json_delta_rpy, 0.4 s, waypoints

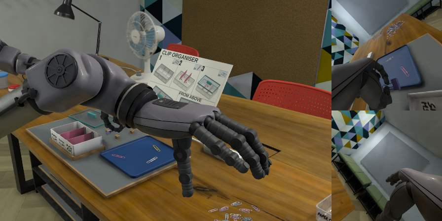R 692 -244 336, 47 -31 -83, 79 -27 55, 96, tips 15 -12 123, 26 105 124, 5 106 125, -16 106 122, -40 102 103. L 403 441 77, 2 6 -100, -93 37 0, 0, tips 15 -36 109, 21 -53 108, 5 -44 64, -12 -42 56, -28 -40 51. Base. Camera 636 -648 589, -5 93 -37, 100 5 0

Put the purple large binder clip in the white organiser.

{"right": {"position": {"x": -0.2, "y": 0.3, "z": -0.2}, "rotation": {"roll": -0.1, "pitch": 0.0, "yaw": -0.1}}, "left": {"position": {"x": -60.7, "y": 5.5, "z": 10.7}, "rotation": {"roll": 3.3, "pitch": -1.3, "yaw": 25.1}, "thumb": {"thumb_x": 2.0, "thumb_y": -9.0, "thumb_z": -5.0}, "index": {"index_x": 0.0, "index_y": 3.0, "index_z": 0.0}, "middle": {"middle_x": 0.0, "middle_y": -1.0, "middle_z": -1.0}, "ring": {"ring_x": 0.0, "ring_y": -1.0, "ring_z": -1.0}, "little": {"little_x": 0.2, "little_y": -0.1, "little_z": -0.1}}}
